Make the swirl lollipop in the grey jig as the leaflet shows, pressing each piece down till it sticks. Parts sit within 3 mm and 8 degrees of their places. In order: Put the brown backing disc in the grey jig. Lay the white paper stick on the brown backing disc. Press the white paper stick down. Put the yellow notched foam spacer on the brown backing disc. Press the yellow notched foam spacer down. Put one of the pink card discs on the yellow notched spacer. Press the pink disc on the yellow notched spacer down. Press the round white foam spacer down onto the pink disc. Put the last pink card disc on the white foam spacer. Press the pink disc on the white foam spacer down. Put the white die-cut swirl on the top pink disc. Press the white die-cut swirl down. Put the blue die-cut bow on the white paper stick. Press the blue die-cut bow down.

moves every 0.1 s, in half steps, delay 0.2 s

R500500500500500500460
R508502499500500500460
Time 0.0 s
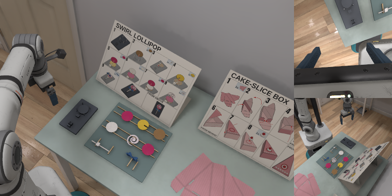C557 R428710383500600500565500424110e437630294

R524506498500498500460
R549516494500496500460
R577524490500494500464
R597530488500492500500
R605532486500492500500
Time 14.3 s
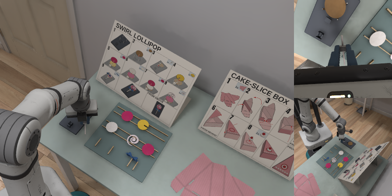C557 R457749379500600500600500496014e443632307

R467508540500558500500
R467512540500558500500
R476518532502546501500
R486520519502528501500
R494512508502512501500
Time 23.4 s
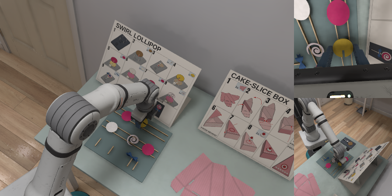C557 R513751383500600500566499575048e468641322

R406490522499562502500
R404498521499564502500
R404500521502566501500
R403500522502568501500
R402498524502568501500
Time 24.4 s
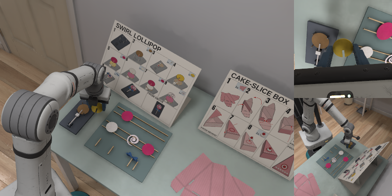C557 R465749394501600500596499473048e447636321

R450520513500534503500
R470524507500520500500
R486516502500510500500
hold
hold
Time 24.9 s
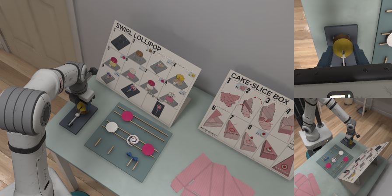C557 R454754396501600500585499448048e444638324

hold
hold
R502504501
R502512501500498500500
R502516501
R500516500
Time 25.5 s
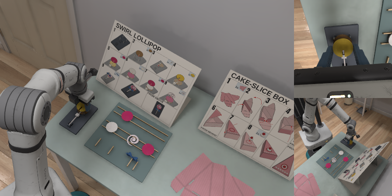C557 R454755397500600500585500448048e444638325

R500518500
R500518500
R500512500
R500508500
hold
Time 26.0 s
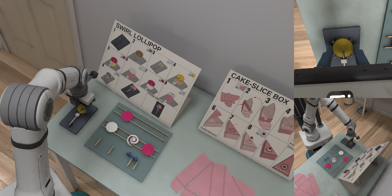C557 R454759397500600500586500448048e444639328

R500504500500500500508
hold
hold
hold
hold
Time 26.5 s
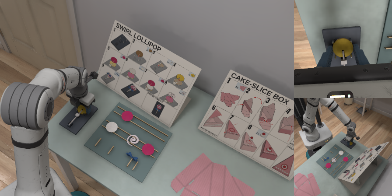C557 R454760397500600500586500448056e444640328

hold
R500492500
R500488500
R500490500
R500494500
hold
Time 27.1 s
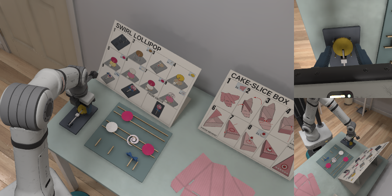C557 R454759397500600500586500448056e444639327

hold
R499500502500500500460
R499500502500500500460
R500500500500500500460
R501500498500500500461
hold
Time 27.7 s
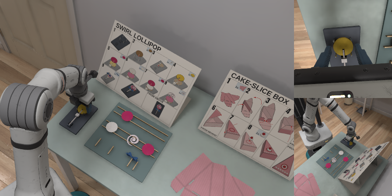C557 R454758397500600500586500448049e444639327

hold
hold
hold
hold
R500502500
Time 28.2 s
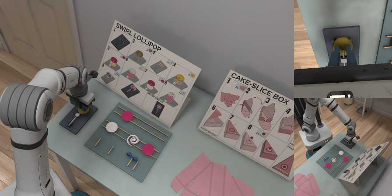C557 R454758397500600500586500448014e444639327

R500506500
R500508500
R500508500
hold
R500506500
hold
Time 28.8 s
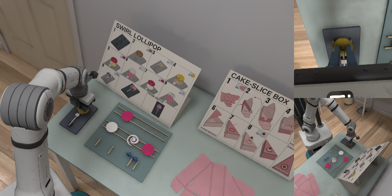C557 R454759397500600500586500448014e444639328

hold
hold
hold
R500508500
R500510500
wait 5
R500496500
R503480500
R522458497
R546448495502500501540
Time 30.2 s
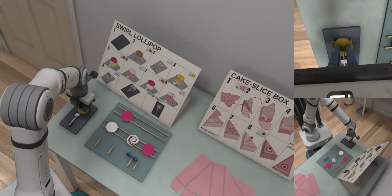C557 R455757397500600500586500448014e444639327

R573462492500500500540
R593480490500500500540
R606492489500500500540
R610498487498500499536
R604502488
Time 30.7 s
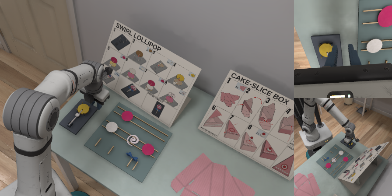C557 R474749395499600500586501448034e451638322

R597506490
R584512491
R569520492
R546524495501502498500
R525526496
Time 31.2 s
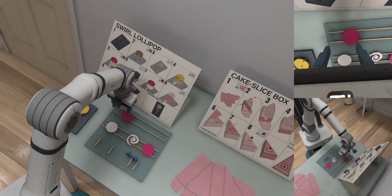C557 R498752392499600500586500449061e461641325

R510516500
hold
hold
R498500499
hold
R498508499
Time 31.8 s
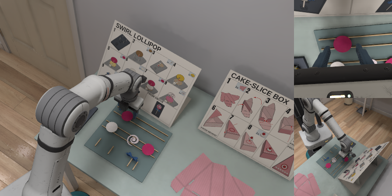C557 R502755392500600500585500448061e464642327

R498514499
R497518498
R497518498
R498518499
R499518502
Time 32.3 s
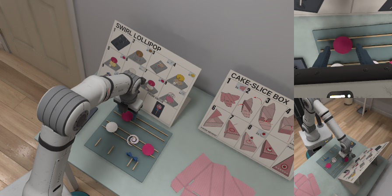C557 R501759391500600500585500448061e464643328

R500514500
R500508500
R500504500
R500502500
R500502500
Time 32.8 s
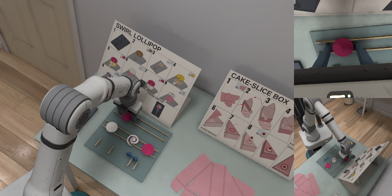C557 R501762392500600500585500448061e465644330

R500502500500500500487
hold
hold
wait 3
R500488500
R497470500
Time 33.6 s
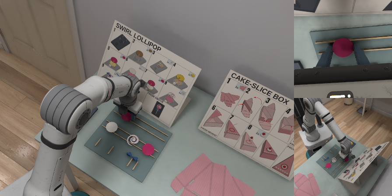C557 R501762392500600500585500448050e465644330

R482448501
R462440504
R435452506
R413472510
R398488513
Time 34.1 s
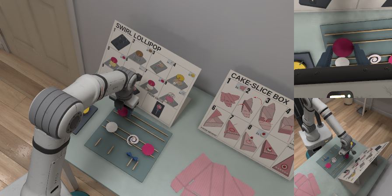C557 R493751392500600500585500448050e458640324

R390496513
R393500512
R399504512
R411510508
R427514508
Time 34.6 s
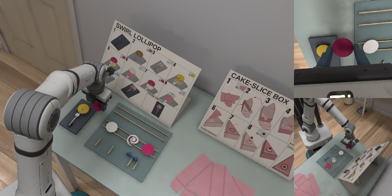C557 R466749396501600500585500448050e447637322

R451520506
R472524504
R489516502
hold
hold
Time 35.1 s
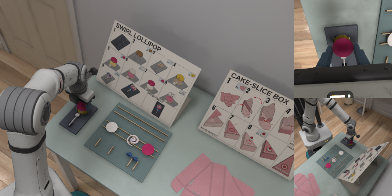C557 R454754397500600500585500448050e444638325

hold
R500506500
R500512500
R500514500
R500512500
R500512500
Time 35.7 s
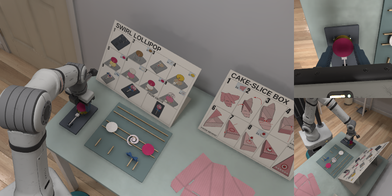C557 R454756397500600500585500448050e444638326

R500512500
R500510500
R498506499
R498504499
R500502500500500500508
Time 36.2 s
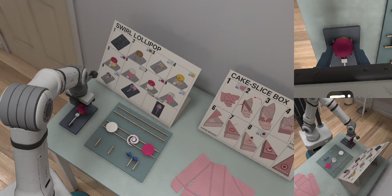C557 R454759397500600500585500448050e444639327

hold
hold
hold
hold
hold
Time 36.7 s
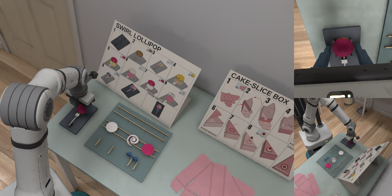C557 R454759397500600500585500448058e444639328

R500496500
R500492500
R500492500
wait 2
R500500500500500500460
R500500500500500500460
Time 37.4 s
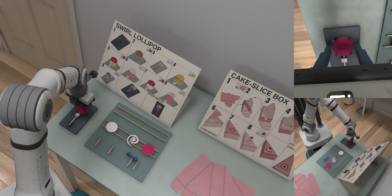C557 R454758397500600500585500448058e444639327

R500500500500500500460
R500498500500500500465
hold
hold
R500500500
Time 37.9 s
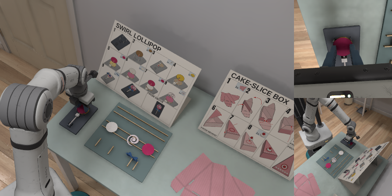C557 R454758397500600500585500448017e444639327

hold
hold
R500504500
R500508500
R500508500
R500508500
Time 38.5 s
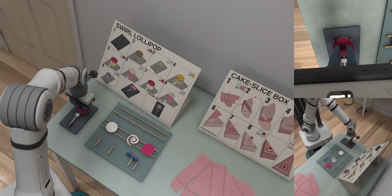C557 R454759397500600500585500448014e444639328

hold
hold
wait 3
R500492500
R502476497
R521458486
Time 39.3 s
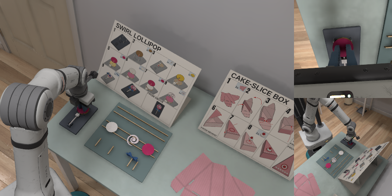C557 R454759397500600500585500448014e444639327

R546452472500500500540
R571466458499500502540
R584482451500500500540
R588496446500500500540
R585504446498500499533
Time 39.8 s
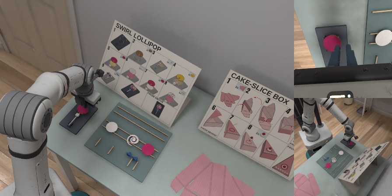C557 R468750389499600500585501448026e448635317

R575516454498500499500
R559524464
R538530476
R520530487
R507518498
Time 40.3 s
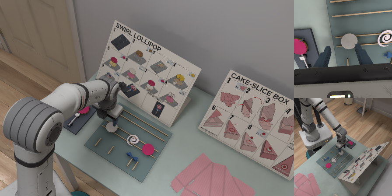C557 R485754378499600500585501448059e454635315

R503506500
hold
R500500500
R498502499
R498510499
R497516498
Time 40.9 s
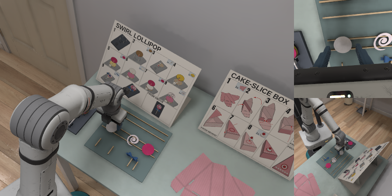C557 R486757378500600500585500448059e455636316

R498520499
R498518499
R500514500
R500508500
R500504500
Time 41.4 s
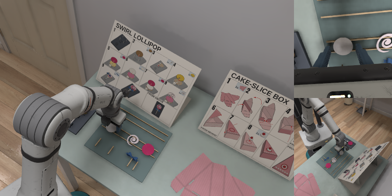C557 R486761377500600500585500448059e456637319

R500502500
hold
R500500500500500500487
hold
hold
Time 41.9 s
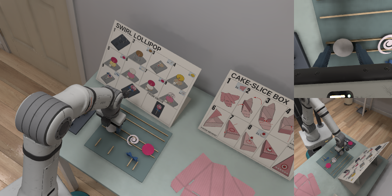C557 R486762377500600500585500448059e456637319

hold
hold
hold
hold
hold
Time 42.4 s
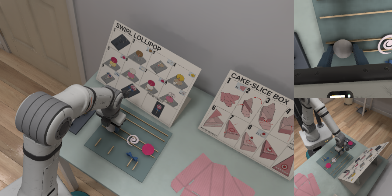C557 R486762377500600500585500448046e456637319

R500486500
R497468500
R484450508
R466442522
R442456537
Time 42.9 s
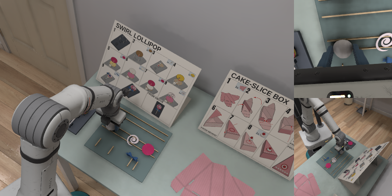C557 R484756378500600500585500448046e454636316

R421474548
R411492556
R411500556
R421508548
R436514539
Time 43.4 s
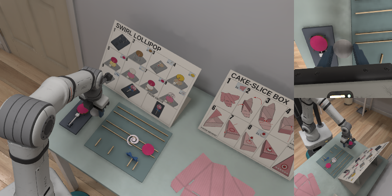C557 R464749390500600500585500448046e447635318

R455522526
R475524516
R490516507
hold
hold
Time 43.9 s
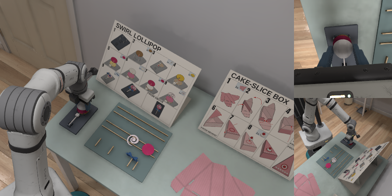C557 R454754397500600500585500448046e444638325

hold
hold
R501504498
R500512497
R498518499
R500520500
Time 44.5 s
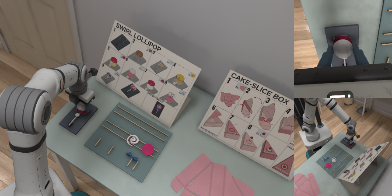C557 R454755397500600500585500448046e444638325

R500516500
R500508500
R500504500
R500502500500500500510
hold
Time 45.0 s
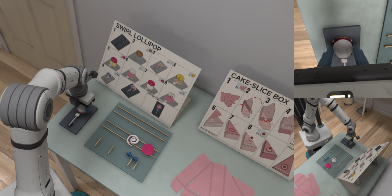C557 R454759397500600500585500448046e444639327

hold
hold
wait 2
R500494500
R500490500
R500490500
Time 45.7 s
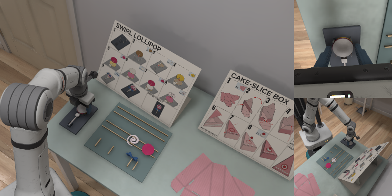C557 R454759397500600500585500448056e444639327

hold
R502498501
R502500501500500500460
R500500500500500500460
R500500500500500500460
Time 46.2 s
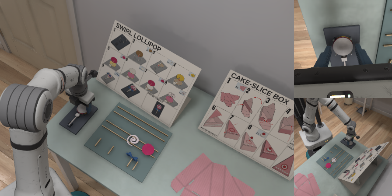C557 R454757397500600500585500448056e444639327

R500498500500500500460
R500498500500500500466
hold
hold
hold
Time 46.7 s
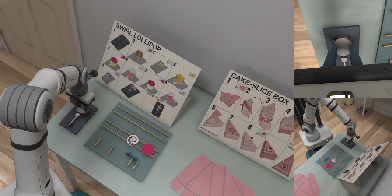C557 R454757397500600500585500448020e444639327

R500502500
R500504500
R500506500
R500508500
R500508500
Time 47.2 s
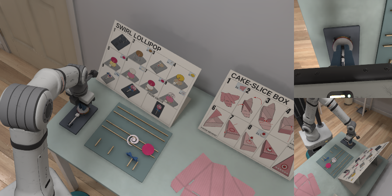C557 R454758397500600500585500448006e444639327

hold
hold
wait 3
R500492500
R505476496
R524462485
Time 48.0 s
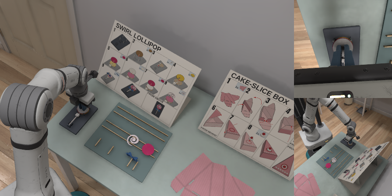C557 R454757397500600500585500448006e444639327

R546456469500500500540
R567468458500500500540
R579484452500500500540
R587496448500500500540
R592498444500500500540
